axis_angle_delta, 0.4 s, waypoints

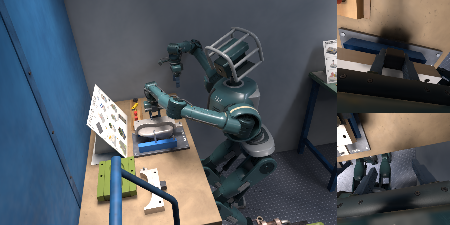R 302 -254 1047, 0 0 -100, 11 -99 0, 78. L 450 -117 889, -1 5 -100, -100 -7 0, 35. Base. Camera 405 1221 1818, -2 -83 -55, -99 8 -8

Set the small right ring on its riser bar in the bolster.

right position: 0.0 0.0 0.0
left position: -0.1 0.1 -1.7; rotation: 1.00 -0.05 -0.06 1.1; gripper: 0.0
base: 0.0 0.0 0.0
